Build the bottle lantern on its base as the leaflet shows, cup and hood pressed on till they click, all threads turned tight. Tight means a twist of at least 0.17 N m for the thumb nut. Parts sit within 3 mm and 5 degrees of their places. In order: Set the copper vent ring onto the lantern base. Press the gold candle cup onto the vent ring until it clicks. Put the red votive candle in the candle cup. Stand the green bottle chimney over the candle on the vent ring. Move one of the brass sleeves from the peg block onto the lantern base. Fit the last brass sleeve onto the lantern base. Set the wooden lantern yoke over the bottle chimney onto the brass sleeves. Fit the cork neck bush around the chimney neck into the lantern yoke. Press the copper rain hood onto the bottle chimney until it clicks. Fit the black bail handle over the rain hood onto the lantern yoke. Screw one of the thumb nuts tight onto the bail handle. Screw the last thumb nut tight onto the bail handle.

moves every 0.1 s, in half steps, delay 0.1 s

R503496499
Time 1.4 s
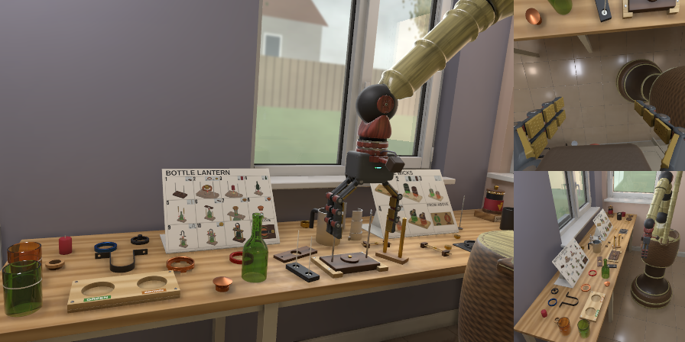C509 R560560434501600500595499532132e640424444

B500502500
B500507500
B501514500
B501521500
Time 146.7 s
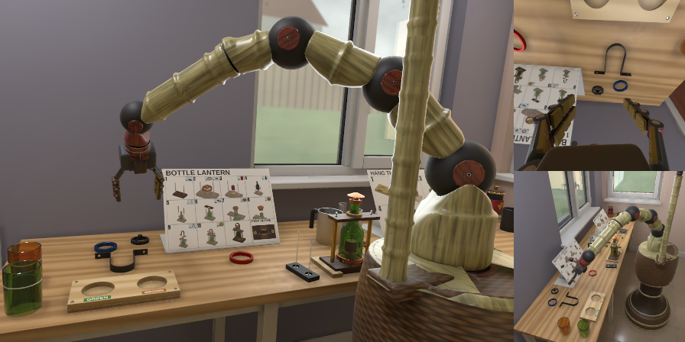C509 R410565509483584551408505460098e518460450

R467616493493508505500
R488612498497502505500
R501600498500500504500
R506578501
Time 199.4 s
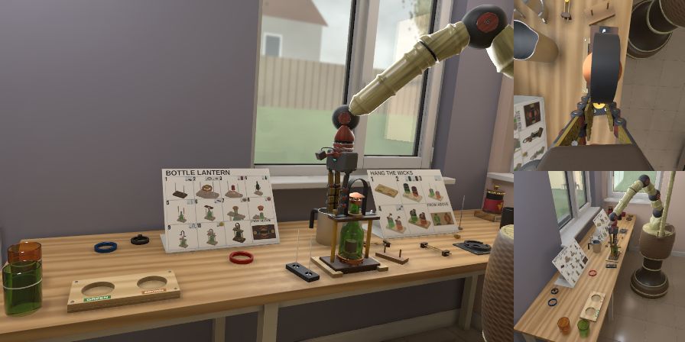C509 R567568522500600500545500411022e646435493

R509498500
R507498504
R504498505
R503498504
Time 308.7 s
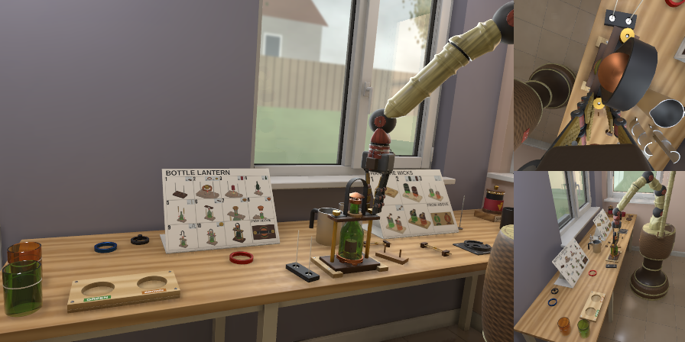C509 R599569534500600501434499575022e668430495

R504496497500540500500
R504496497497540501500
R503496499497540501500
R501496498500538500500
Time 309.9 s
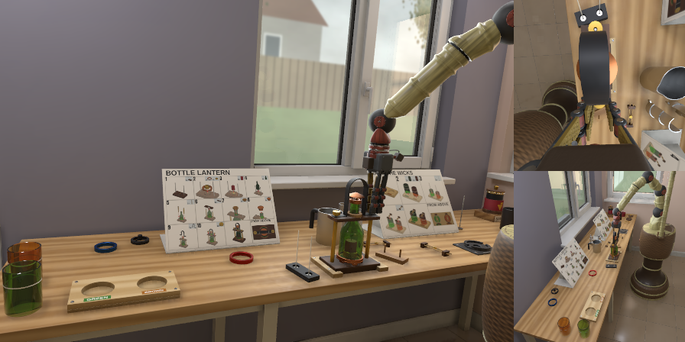C509 R599569534500600500467500594024e667431495

hold
hold
hold
hold
hold
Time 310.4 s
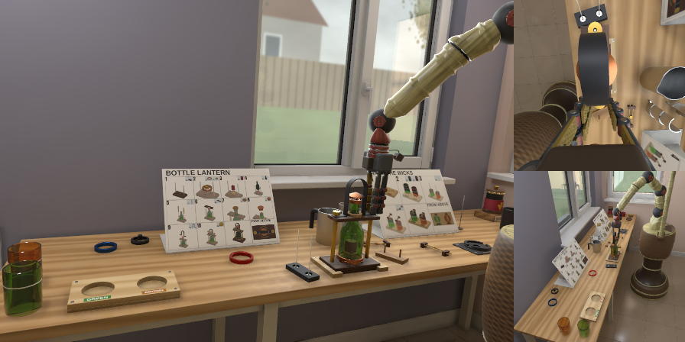C509 R599569534500600500467500594031e667431495

R503478499
R501454498502502501540
R496424491501516503540
R491408483499534502540
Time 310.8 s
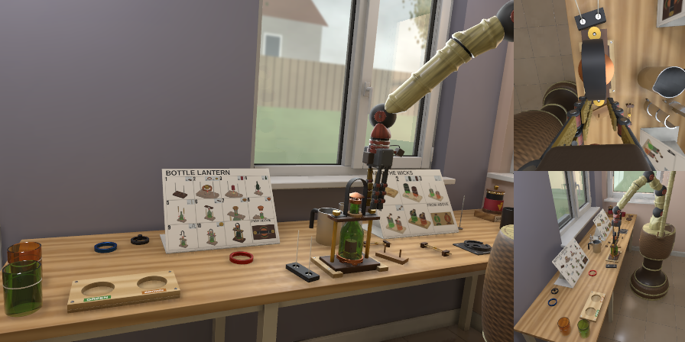C509 R598561534499600501471499596031e671427492

R487396482498552499540
R486394481498562499540
R486394481498564499540
R486396481498562499540
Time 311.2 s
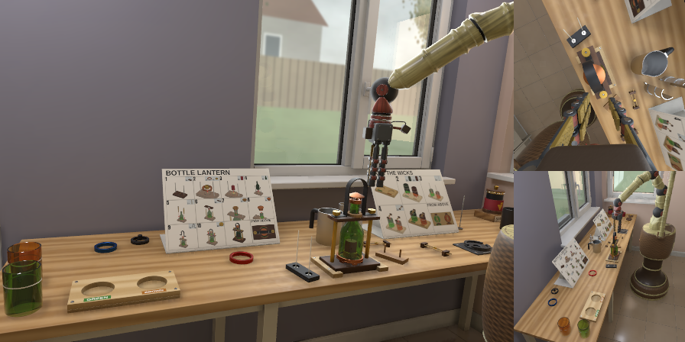C509 R596543530499600500506500600043e677423488

R489406483498552499540
R490420485500540500540
R492442489500526500535
R497464494500514500500
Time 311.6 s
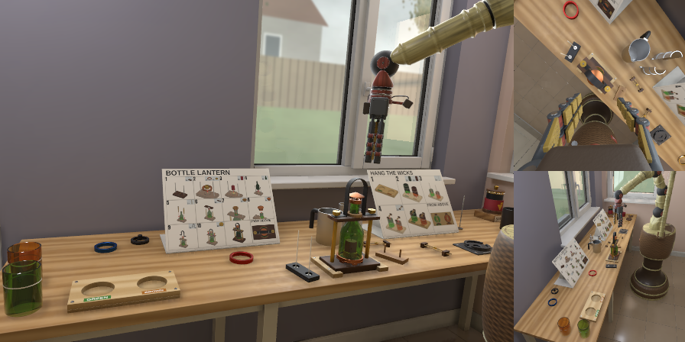C509 R593525527500600501539499592078e682419484

R499482497498506499500
hold
R504496497
hold
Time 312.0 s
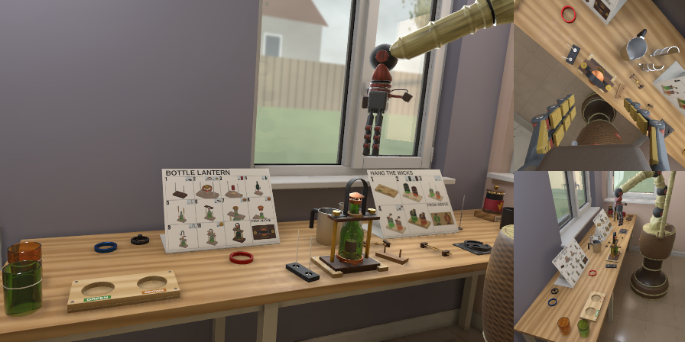C509 R592522527500600500543500590100e682419484

hold
hold
hold
R504498497
hold
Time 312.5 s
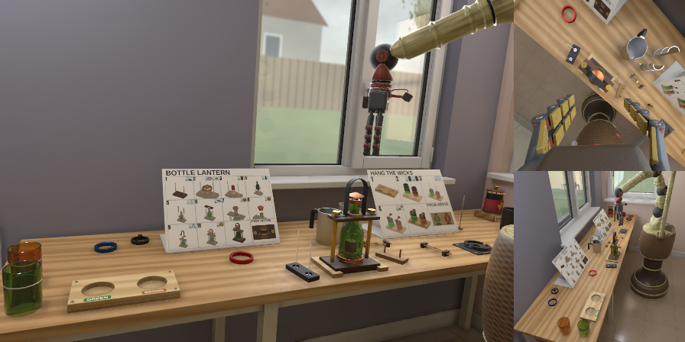C509 R593522526500600500542500591100e682419484

hold
hold
hold
hold
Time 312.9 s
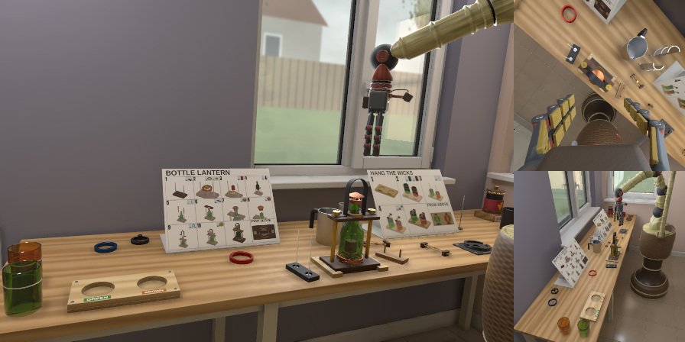C509 R593522526500600500542500591100e682419484

hold
hold
hold
hold
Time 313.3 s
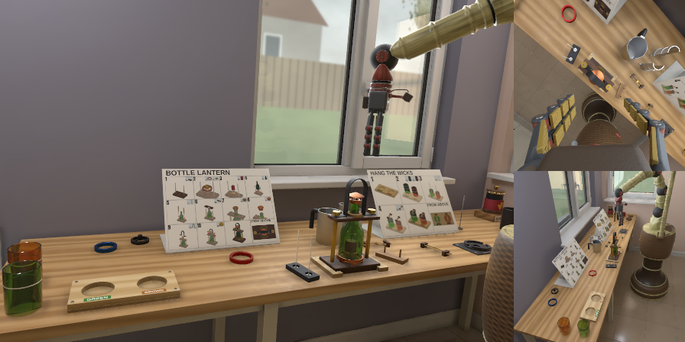C509 R593522526500600500542500591100e682419484

done
